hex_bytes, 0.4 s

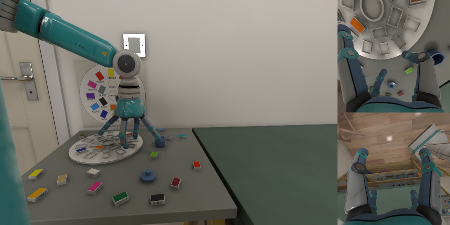R 512 -11 -248, 0 100 0, -66 0 75, 126, tips 0 -73 123, 72 0 123, 0 72 123, -72 0 123. L -112 195 425, -4 100 1, 17 0 99, 51, tips 0 32 123, 96 0 109, 0 -32 123, -93 0 112. Base. Head 49 15. Camera 245, 0 25 97, 100 0 0

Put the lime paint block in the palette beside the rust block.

8008008008008008000008008008008008008008008008008008008004FC80089A81383775E98780080080080080080080080080080C80080B800800800800800
